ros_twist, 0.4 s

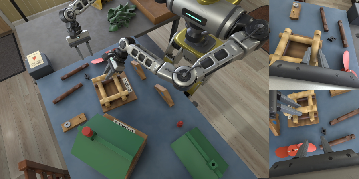R 481 -352 115, 13 48 -87, 96 -26 0, 42. L 477 -197 86, 59 -22 -78, -35 -94 0, 23. Base. Camera 673 261 771, -31 -37 -88, -72 69 -4

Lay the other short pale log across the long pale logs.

right_twist: {linear: {x: 0.000, y: 0.000, z: 0.000}, angular: {x: 0.00, y: 0.00, z: 0.00}}
right_gripper: {position: 0.042}
left_twist: {linear: {x: -0.002, y: -0.002, z: -0.042}, angular: {x: 0.00, y: 0.00, z: 0.00}}
left_gripper: {position: 0.000}
cmd_vel: {linear: {x: 0.000, y: 0.000}, angular: {z: 0.000}}
